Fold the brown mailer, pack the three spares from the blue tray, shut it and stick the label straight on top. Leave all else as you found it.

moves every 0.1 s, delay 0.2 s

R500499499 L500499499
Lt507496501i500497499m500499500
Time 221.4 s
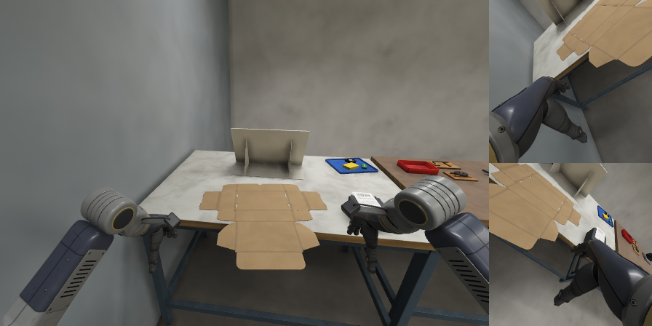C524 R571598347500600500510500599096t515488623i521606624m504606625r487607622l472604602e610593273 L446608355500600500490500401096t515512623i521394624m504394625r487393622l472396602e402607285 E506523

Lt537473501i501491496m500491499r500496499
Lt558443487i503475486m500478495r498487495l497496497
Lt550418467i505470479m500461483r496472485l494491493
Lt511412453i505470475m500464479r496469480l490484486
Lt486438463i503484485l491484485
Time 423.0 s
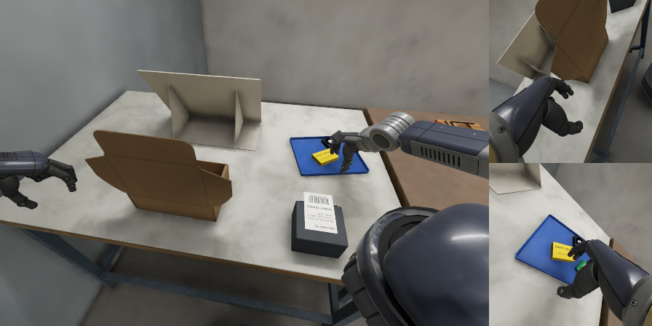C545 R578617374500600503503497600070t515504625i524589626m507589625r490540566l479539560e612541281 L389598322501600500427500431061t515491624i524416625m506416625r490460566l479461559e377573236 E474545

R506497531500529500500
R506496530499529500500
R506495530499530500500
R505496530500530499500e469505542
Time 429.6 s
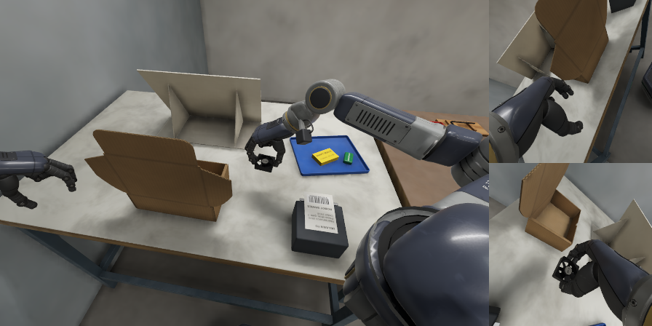C545 R512604355500600500403500524045t515515624i524576625m507575625r490542556l478542551e601559308 L389597322500600500427500431061t515491624i524416625m506416625r490460566l479461559e377573236 E474545

R444503497500491500500
R443503504500495500500e452498533
R443503506500497501500e449498528
R452503505501498501500e455499521
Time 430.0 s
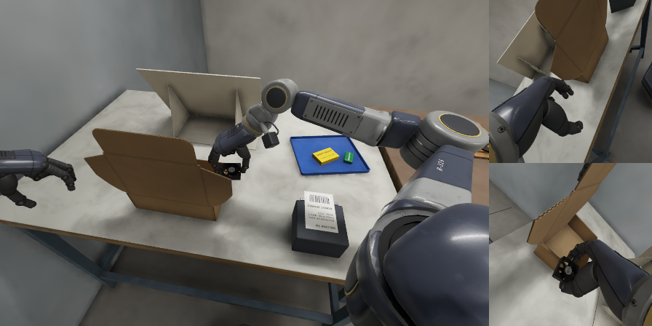C545 R488604349500600500400500498045t515515624i524576625m507575625r490542556l478542551e585559323 L389597322500600500427500431061t515491624i524416625m506416625r490460566l479461559e377573236 E474545

R469502503
R485500502501500501500
hold
hold
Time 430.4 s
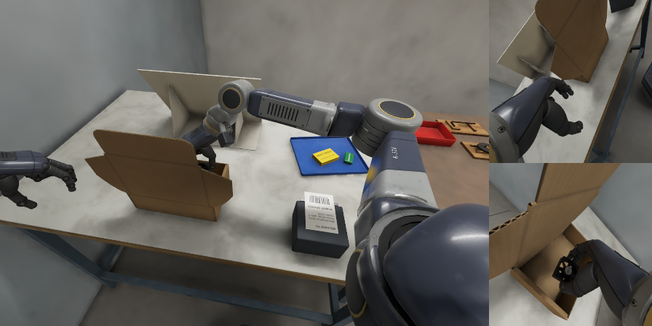C545 R467606351500600500400500494045t515515624i524576625m507575625r490542556l478542551e567559332 L389598322501600500427500431061t515491624i524416625m506416625r490460566l479461559e377573236 E474545

hold
hold
hold
hold
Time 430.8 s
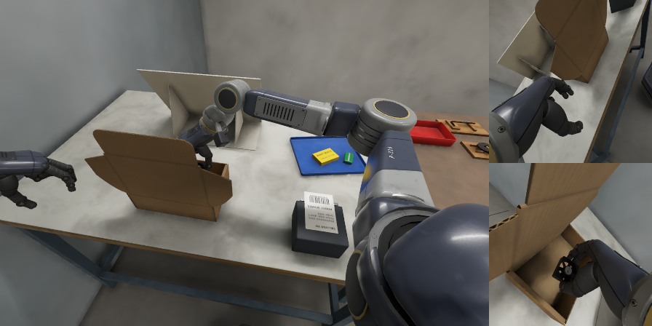C545 R466606351500600500400500494045t515515624i524576625m507575625r490542556l478542551e566559333 L389597322501600500427500431061t515491624i524416625m506416625r490460566l479461559e377573236 E474545

R501500500
hold
R501500499
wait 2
R501519499
R501537500e497520500
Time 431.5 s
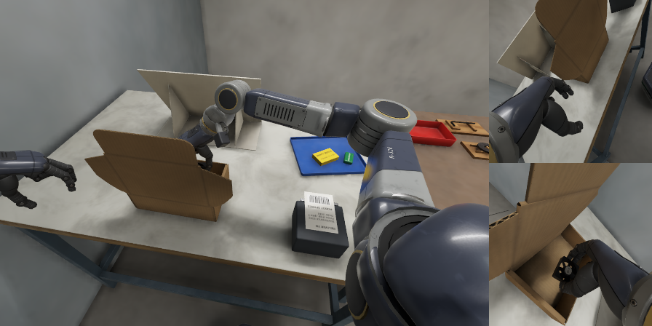C545 R466607351500600500400500494045t515515624i524576625m507575625r490542556l478542551e566559333 L389597322501600500427500431061t515491624i524416625m506416625r490460566l479461559e377573236 E474545

R501536500e499518499
R501526499500500500500e499513499
R501521499
R500520499
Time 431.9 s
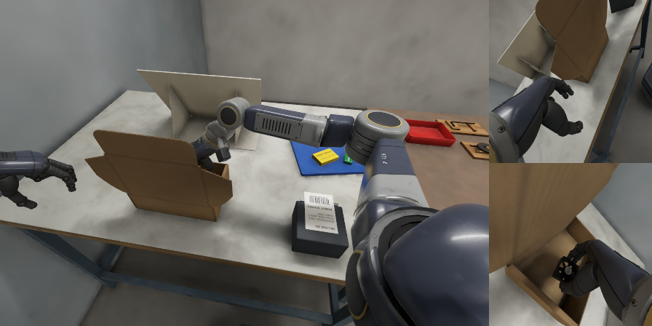C545 R466619351500600500400500494045t515515624i524576625m507575625r490542556l478542551e566566332 L389598322501600500427500431061t515491624i524416625m506416625r490460566l479461559e377573236 E474545

R500521499
R501519499
R501511499
hold
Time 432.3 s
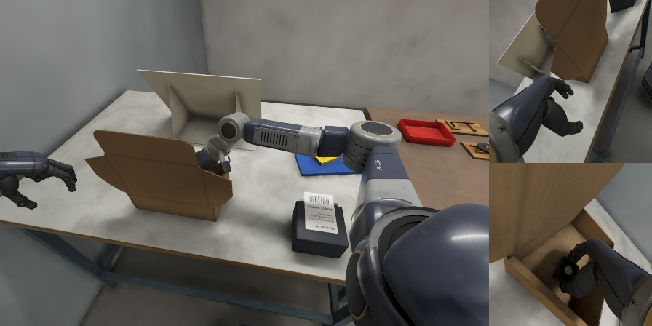C545 R466630351500600500400500494045t515515624i524576625m507575625r490542556l478542551e565573332 L389598322501600500427500431061t515491624i524416625m506416625r490460566l479461559e377573236 E474545

hold
hold
Rt500508499i500497500m500496500
Rt499500500i500499500m500499500
Rt500498500i500501500m500501500
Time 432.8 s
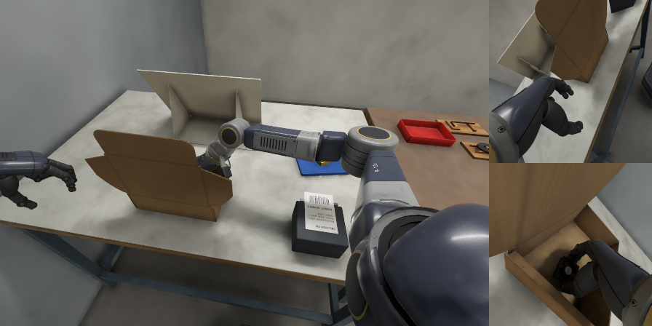C545 R466631351500600500400500494045t515515624i524576625m507575625r490542556l478542551e565573332 L389598322501600500427500431061t515491624i524416625m506416625r490460566l479461559e377573236 E474545

Rt500497500i500503500m500503500
Rt500497500i500504500m500504500
Rt500496500i500506500m500507500r500499502l500499501
Rt500498500i500505500l501498505
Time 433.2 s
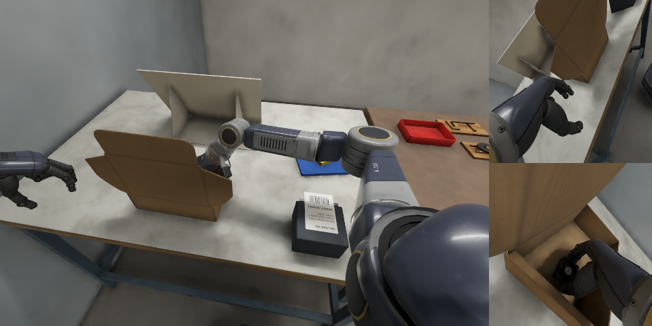C545 R466631351500600500400500494049t515513624i524577625m507577625r490542556l478542551e565573332 L389598322501600500427500431061t515491624i524416625m506416625r490460566l479461559e377573236 E474545

Rr500499506l500499503
Rr500499504l501498504
Rl501498503
R501494499r500500502l501498503
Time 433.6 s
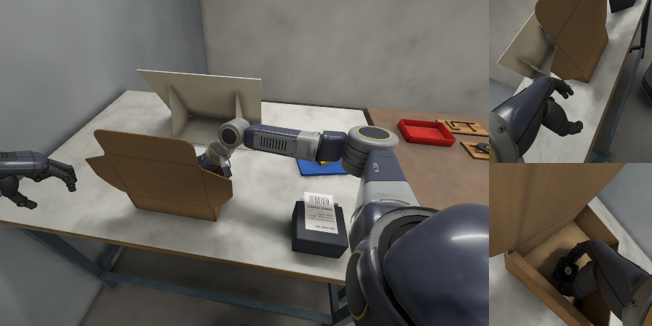C545 R466631351500600500400500494058t515510624i524583625m507583625r490541559l478540554e565573332 L389598322501600500427500431061t515491624i524416625m506416625r490460566l479461559e377573236 E474545

R501484499r500500502l500500502e500490502
R500473500r500500502e499485503
R500465500r500500502l500500501e499481503
R501461499r500500502l500500502e498479503
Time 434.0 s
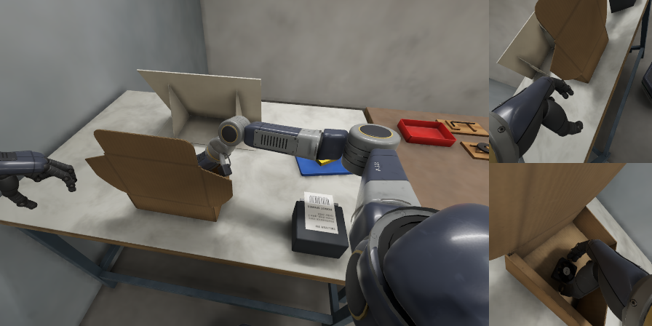C545 R466627351500600500400500494059t515510624i524583625m507584625r490540563l479539558e566569332 L389598322501600500427500431061t515491624i524416625m506416625r490460566l479461559e377573236 E474545

R501458499r500500502e499478502
R501467499
R501484499
hold
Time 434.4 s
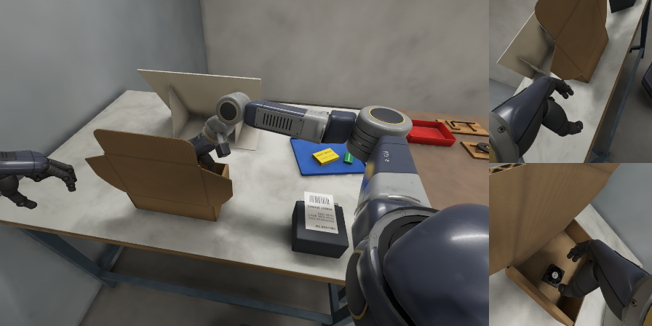C545 R466611351500600500400500494059t515510624i524583625m507584625r490540565l478539560e566562333 L389597322501600500427500431061t515491624i524416625m506416625r490460566l479461559e377573236 E474545

hold
hold
R500500499
R509499498t500494500i500507500m499507500
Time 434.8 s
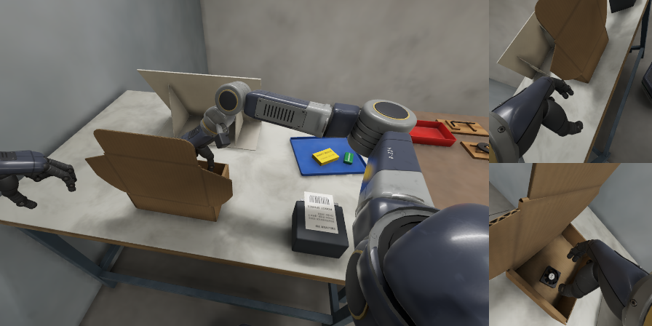C545 R466608351500600500400500494059t515510624i524583625m507584625r490540566l478539560e566560333 L389597322501600500427500431061t515491624i524416625m506416625r490460566l479461559e377573236 E474545

R524497496500501500500
R540495495500502500500
R553494493500503500500e546498477
R559494493500504500500e550498470
